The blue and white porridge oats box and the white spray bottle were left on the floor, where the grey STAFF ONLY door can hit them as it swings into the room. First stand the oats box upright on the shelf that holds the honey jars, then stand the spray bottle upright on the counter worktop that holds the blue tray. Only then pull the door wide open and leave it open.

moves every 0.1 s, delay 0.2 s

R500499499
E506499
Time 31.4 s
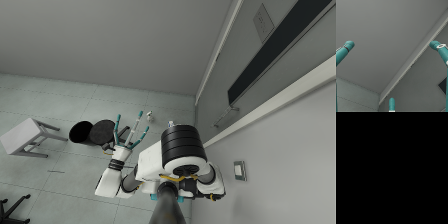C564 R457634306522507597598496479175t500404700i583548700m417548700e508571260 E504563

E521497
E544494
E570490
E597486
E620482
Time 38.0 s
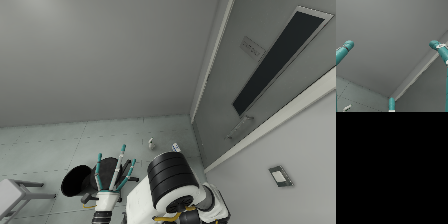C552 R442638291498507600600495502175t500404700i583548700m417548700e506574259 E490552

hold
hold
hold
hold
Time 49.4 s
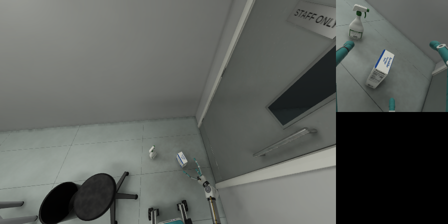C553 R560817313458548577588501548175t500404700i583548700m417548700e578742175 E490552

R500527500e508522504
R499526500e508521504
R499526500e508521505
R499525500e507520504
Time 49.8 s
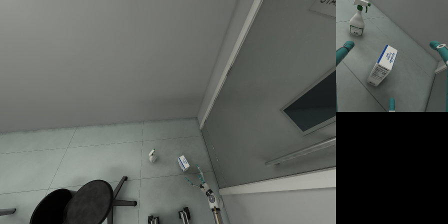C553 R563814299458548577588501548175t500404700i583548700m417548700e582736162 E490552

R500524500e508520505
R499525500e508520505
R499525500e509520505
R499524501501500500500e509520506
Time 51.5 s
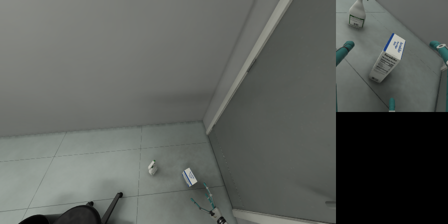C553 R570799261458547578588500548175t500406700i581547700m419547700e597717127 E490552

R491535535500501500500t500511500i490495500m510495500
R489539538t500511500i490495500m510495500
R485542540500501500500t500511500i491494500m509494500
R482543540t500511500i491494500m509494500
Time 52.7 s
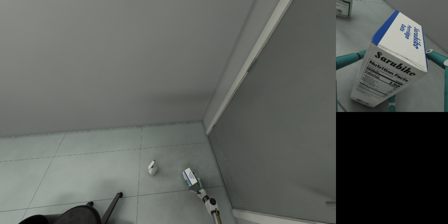C553 R558830293459546579589500546102t500441700i549528700m451528700e581734167 E490552

hold
Rt500503500i497498500m503498500
Rt500505500i495497501m505497501
hold
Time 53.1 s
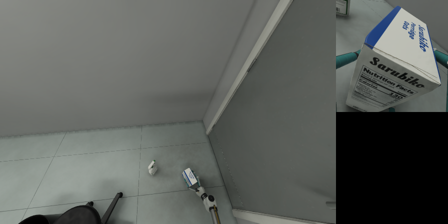C553 R556832296459547578589500546115t500436700i555532699m445532699e579735171 E490552

Rt500505500i495497500m505497500
Rt500505500i496498500m504498500
Rt500505500i496498500m504498500
Rt500499500i496497500m504497500
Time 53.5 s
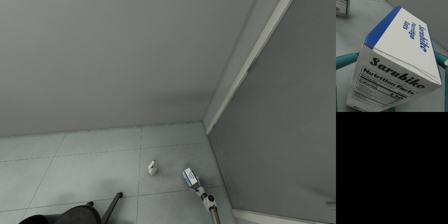C553 R556832296459547578589500546102t500442700i549528700m451528700e579735171 E490552

Rt500499500i496497500m504498500
Ri496497500m504498500
Ri496498500m504498500
Ri496498500m504497500
Ri496498500m504497500
Ri500499500m504497500
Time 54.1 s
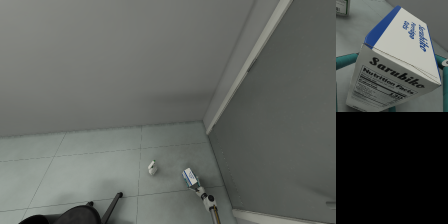C553 R556832296459547578589500546091t500442700i542525700m458525700e579735171 E490552

Ri501500500m504497500
Rm504497500
hold
Rm504497500
hold
Rm504496500
hold
hold
Rm504496499
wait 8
Ri499499500m500497500
Rt500515499i481489497m518487496
Rt500531496i464478491m535477490
Rt500542493i454472485m547470482
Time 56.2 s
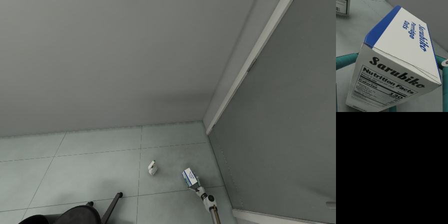C553 R556832296459547578589500546088t500442700i542525700m462524700e579735171 E490552

Rt500542492i468473488m535470485
Rt500551489i478469489m524466487
Rt500547491i488468492m513465491
Ri489467492m512464491
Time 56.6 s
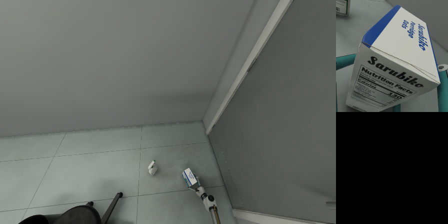C553 R556833296459547578589500546058t500444699i514521695m489521695e579735171 E490552

Ri490466492m511463491
Rt500547491i492466492m510463491
Ri493466492m508462491
Ri494466492m506462491
Ri496466493m504462491
Ri497465493m503461492
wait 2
R500491500
R500484500
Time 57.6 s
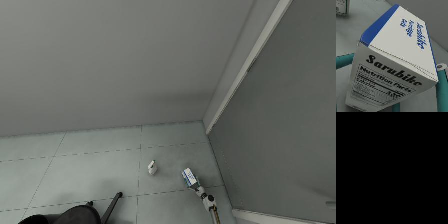C553 R556833296459547578589500546057t500443699i516519696m488520696e579735171 E490552

R500472500
R500460501
R499447499t500549491i500465493m506462490
R498439497e507495466
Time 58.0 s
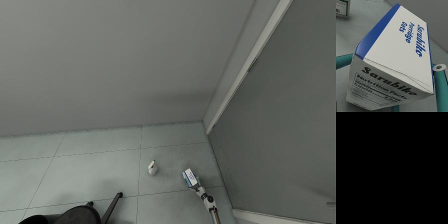C553 R556827295459547578589500546057t500442698i514518696m486518697e582734166 E490552

R495431494e492497461
R494428491e480499460
R493426486
R493426481
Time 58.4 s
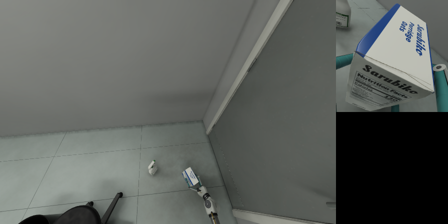C553 R555808294459547578588500547057t500442698i514518696m486518697e582732154 E490552

R491427476
R489429473
R486432469
R485434468
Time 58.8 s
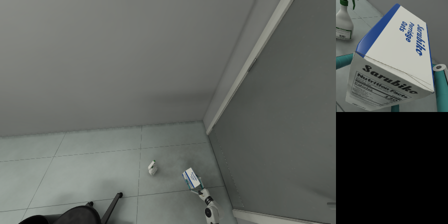C553 R552786287459548578589500546057t500442698i514518696m486518697e574730140 E490552

R486440469
R487446472i501466494m507463490
R490456477
R492465482
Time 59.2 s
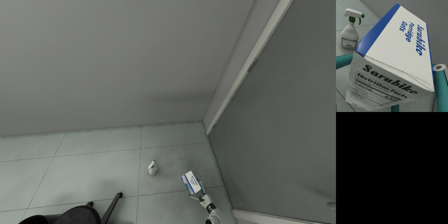C553 R548768277460547578589500546057t500442698i514518696m486518697e568726129 E490552

R495476488
Re495498497
hold
hold
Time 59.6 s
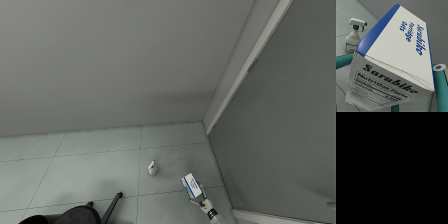C553 R546760273459547578589500546057t500442698i514518696m486518697e565724124 E490552

R500497499500500500500m508463490
hold
hold
hold
R499494500
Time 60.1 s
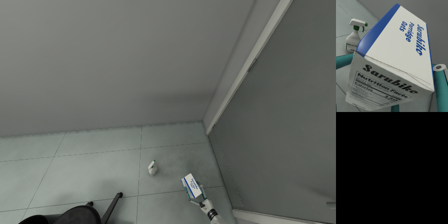C553 R546760273460547578589499546057t500442698i514518696m486518697e565724124 E490552

R499491500e505498502
R499486500501500501500e506494502
R499481500e507490502
R500477500e506487502
R500473500e505484502
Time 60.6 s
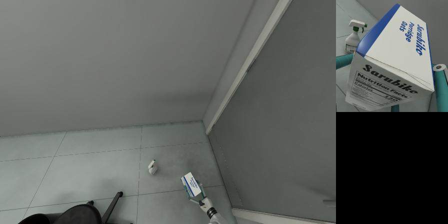C553 R545760277459546579589499546057t500442698i514518696m486518697e565726128 E490552

R500469499e504481502
R499466499i501467494m509463489e503479502
R499462499e503478502
R499461499e503478503
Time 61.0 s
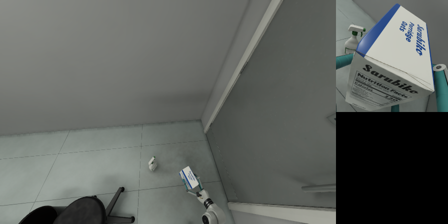C553 R543763288459546579589500546057t500442698i514518696m486518697e564732139 E490552

R500462499e502478503
R500465499e502477502
R500466499e502476502
R500467499e502475502
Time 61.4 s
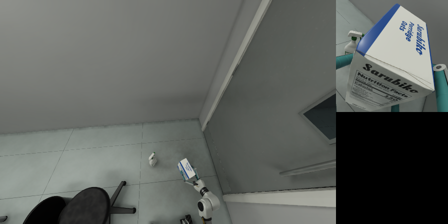C553 R540766306459546579589500546057t500442698i514518696m486518697e561739157 E490552

R500467499500500501500e501475502
R500466499e501475502
R500466499e501475502
R499468499500500500500e502475501
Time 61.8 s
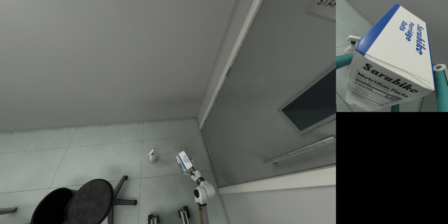C553 R537770322459546579589500546057t500442698i514518696m486518697e558744174 E490552

R499469499e502475501
R499468498e502475501
R500468498e501475501
R500468498e501475501
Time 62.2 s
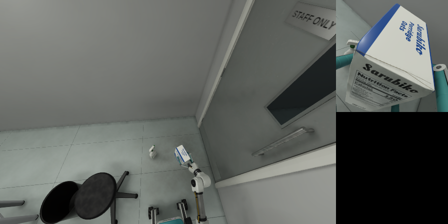C553 R534772337459546579589499546057t500442698i514518696m486518697e555748188 E490552

R500470499e501475502
R500470499e502474502
R500468499e502473502
R500468498e502472501
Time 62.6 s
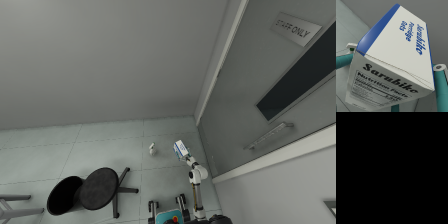C553 R532774347459546579589499546057t500442698i514518696m486518697e553751199 E490552

R500467498e501472501
R499469498e501472501
R499468498e501472502
R499470498e502472501
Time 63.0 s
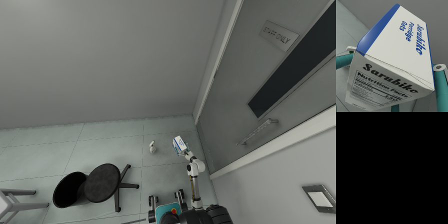C553 R530775361459546579589499546057t500442698i514518696m486518697e551752212 E490552

R500469498e502472502
R500469498e502472502
R500469498e502472502
R500469498499500500500e502472502
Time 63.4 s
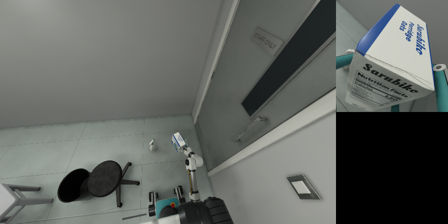C553 R528776370459546579589499546057t500442698i514518696m486518697e549753222 E490552

R500469498e502472502
R499469499e502472502
R499469498e502472501
R499470498e502472501
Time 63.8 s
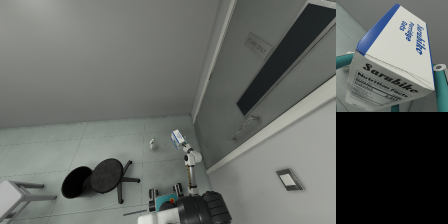C553 R527776377459546579589499546057t500442698i514518696m486518697e548754228 E490552

R500470498e502472501
R500470498e502472501
R500469499e502472501
R500469498e502472501
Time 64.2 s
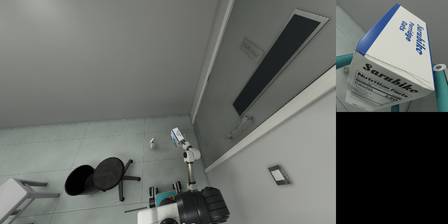C553 R525777383459547579589499546057t500442698i514518696m486518697e546753235 E490552

R499470498e502472501
R499472498e503472501
R499474498e503472501
R500478498499500501500e503473501
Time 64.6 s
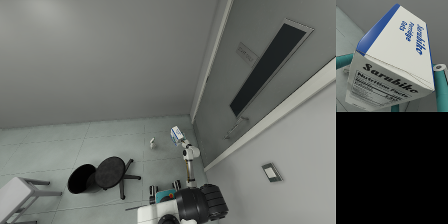C553 R525777387459547579589499546057t500442698i514518696m486518697e546754238 E490552

R500482498e503479501
R500486498e503486501
hold
R499494498500500500500
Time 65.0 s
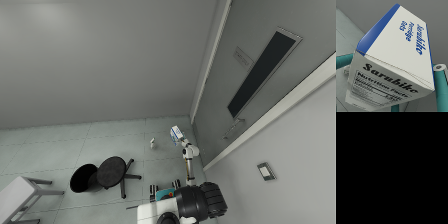C553 R524779389459547578589500546057t500442698i514518696m486518697e546754241 E490552

hold
hold
hold
B500501501
B500502506
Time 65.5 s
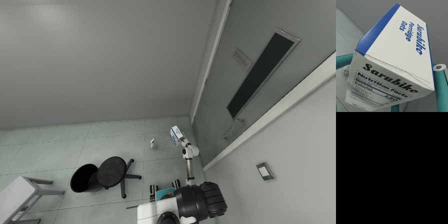C553 R524780389459547578589500546057t500442698i514518696m486518697e546753241 E490552

B500503513
B500504521
R499496499 B501505528
B501506535
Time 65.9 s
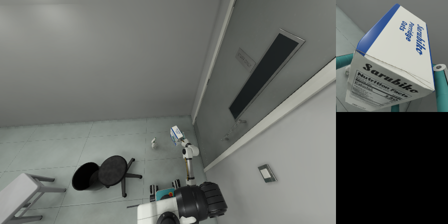C553 R523779389459547578589500546057t500442698i514518696m486518697e545753241 E490552

B501508542
B501509549
B501510555
B500511560
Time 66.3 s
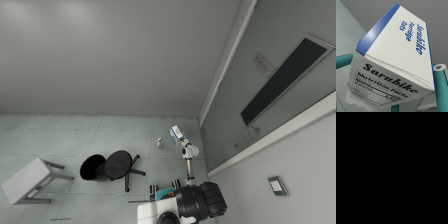C553 R523779389459547578589500546057t500442698i514518696m486518697e544753241 E490552

B500512565
B501513570
B501514574
B501514577
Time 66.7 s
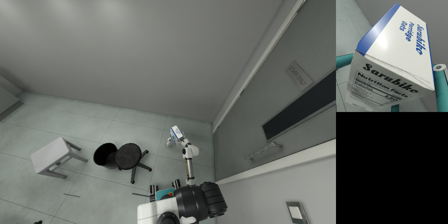C553 R523779389459547578589500546057t500442698i514518696m486518697e545753240 E490552

B501515580
B501515582
B500515584
B500515585
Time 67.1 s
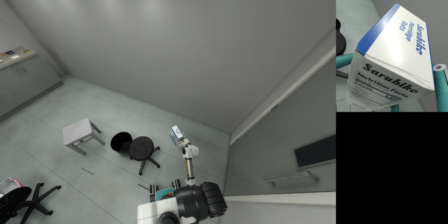C553 R524779389459547578589500546057t500442698i514518696m486518697e545753241 E490552

B501516585
B501516584
B501516582
B500515580
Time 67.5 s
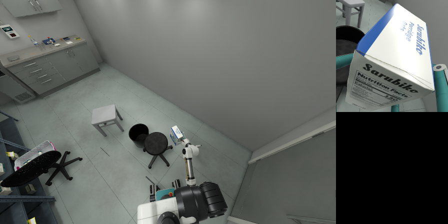C553 R524779389459547578589500546057t500442698i514518696m486518697e546753239 E490552

B500514578
B501513575
Rt499549490i502468494m510463489 B501513571
B501512566
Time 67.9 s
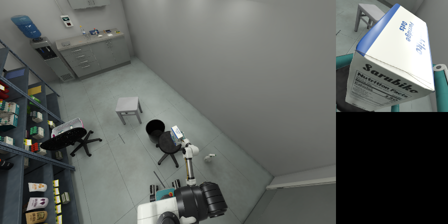C553 R524779389459547578589500546057t500442698i514518696m486518697e546753241 E490552

B500511561
B500510556
B501510550
B501508543
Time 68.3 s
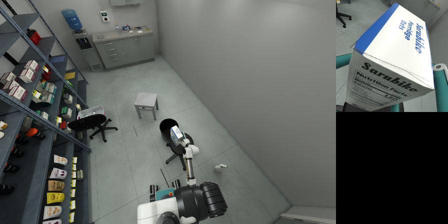C553 R524779389459547578589500546056t500440698i515517696m487517697e546753241 E490552

B501507537
B500505530
B500504523
B500503515
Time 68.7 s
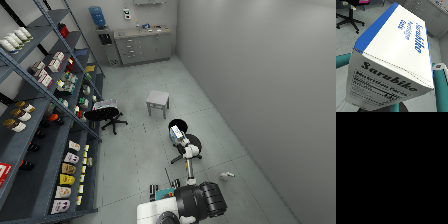C553 R524779389459547578589500546056t500440698i515517696m487517697e546753241 E490552

B501502508
B501501504
B503501507
B506502515
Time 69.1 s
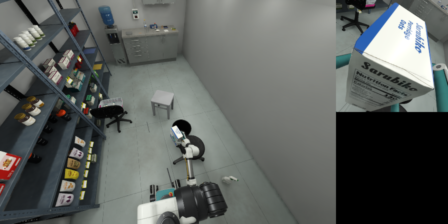C553 R524779389459547578589500546056t500440698i515517696m487517697e546753241 E490552

B509504524
B511505532
B514506539
R498496498 B517508546
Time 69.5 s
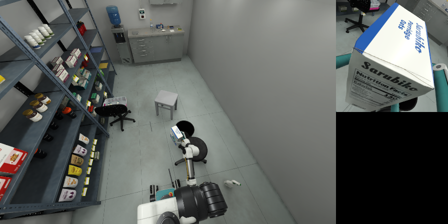C553 R523779389459547578589500546056t500440698i515517696m487517697e545753241 E490552

B519509552
B521510558
B523511564
B525512570
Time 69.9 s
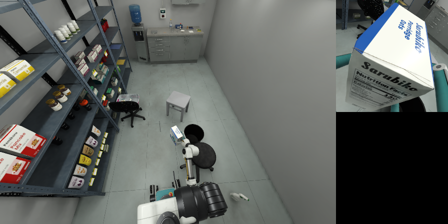C553 R523779389459547578589500546056t500440698i515517696m487517697e545753239 E490552

B527512574
B528513577
B529514579
Rt499550491m508464490 B529514582
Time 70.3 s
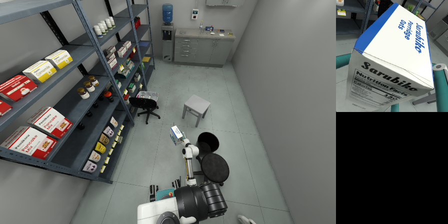C553 R523779389459547578589500546056t500440698i515517696m487517697e544753241 E490552

B530514583
B530515584
B530515583
B529515582
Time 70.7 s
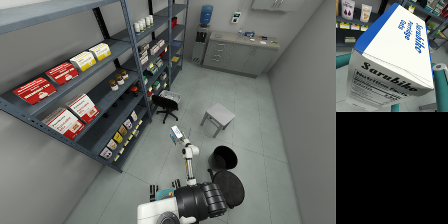C553 R523779389459547578589500546056t500440698i515517696m487517697e544753241 E490552

B529514580
B528513578
B527513574
B525512570
